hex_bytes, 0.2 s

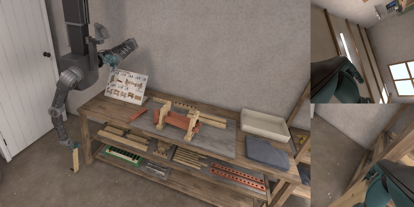R -681 1470 1387, -1 100 -1, 36 1 93, 34, tips 15 14 124, 15 81 125, 6 45 62, -10 43 55. L -237 461 1173, 49 0 -87, 77 47 43, 22, tips 16 -21 124, 15 -72 125, 7 -43 74, -10 -40 66. Base. Camera 1811, 5 52 85, 100 -9 0

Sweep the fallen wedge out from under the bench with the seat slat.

800800800800800800CCA800800800800800800800800800800800800800800800800800800C5D80080080080080080080080080080080080053A861801
